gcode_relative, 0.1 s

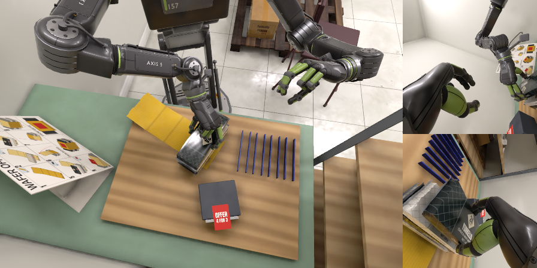R 487 -33 141, 39 -38 -84, 71 70 1, 75, tips 15 3 125, 24 92 126, 7 93 125, -10 43 56, -22 42 51. L 480 201 308, 44 -78 -45, 36 61 -71, 31, tips 15 -24 124, 24 -70 126, 7 -70 126, -10 -40 66, -21 -40 59. Base. Camera 737 -72 797, -37 5 -93, 20 98 -2

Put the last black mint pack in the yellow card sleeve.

T1 G91 G1 X-0.2 Y-0.3 Z-2.6 A0.0 B0.0 C0.0 S60.2
T1 M100 (thumb) -0.1 2.0 0.0
T1 M100 (index) 0.4 -1.3 0.0
T1 M100 (middle) -0.8 -1.0 0.0
T2 G91 G1 X0.0 Y0.0 Z0.0 A0.0 B0.0 C0.0 S31.3
